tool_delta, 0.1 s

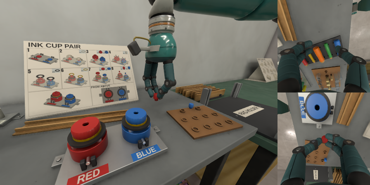R 55 94 256, 2 100 1, -49 0 87, 6, tips 0 -12 145, 12 12 146, -12 10 146. L -316 93 82, 0 100 0, 17 0 -99, 61, tips 0 40 145, 12 -38 146, -12 -39 146. Base. Head -23 20. Camera 209, 0 34 94, 100 0 0

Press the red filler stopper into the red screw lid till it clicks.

R554499497500500500494t500521489i500482493m500485493 L482503500500500500501t500500500i500499500m500500500 E501500
